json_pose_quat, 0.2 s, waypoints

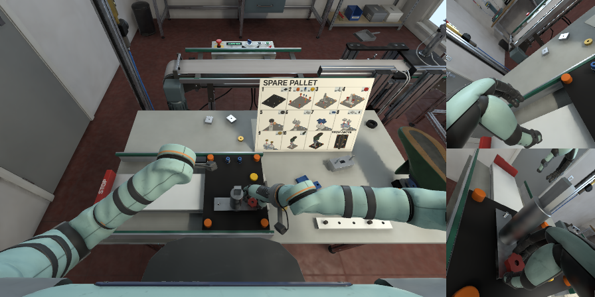R 295 -94 90, -1 7 -100, 62 78 5, 28, tips 12 17 105, 20 58 106, 5 57 106. L 371 120 190, 0 0 -100, -94 -35 0, 52, tips 12 -7 104, 17 -72 105, 3 -72 105. Base. Head 0 54. Camera 75 0 717, 57 0 -82, 0 -100 0
{"right": {"position": [0.295, -0.094, 0.090], "rotation": [0.014, -0.329, -0.944, -0.032], "gripper": 0.028, "thumb": [0.012, 0.017, 0.105], "index": [0.020, 0.058, 0.106], "middle": [0.005, 0.057, 0.106]}, "left": {"position": [0.371, 0.120, 0.190], "rotation": [0.000, 0.820, -0.572, -0.001], "gripper": 0.052, "thumb": [0.012, -0.007, 0.104], "index": [0.017, -0.072, 0.105], "middle": [0.003, -0.072, 0.105]}, "base": [0.000, 0.000, 0.000], "head": [0.001, 0.948]}

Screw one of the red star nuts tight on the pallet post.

{"right": {"position": [0.295, -0.094, 0.089], "rotation": [0.020, -0.521, -0.853, -0.028], "gripper": 0.011, "thumb": [0.013, 0.028, 0.103], "index": [0.019, 0.052, 0.104], "middle": [0.005, 0.054, 0.104]}, "left": {"rotation": [0.000, 0.820, -0.572, -0.002]}}
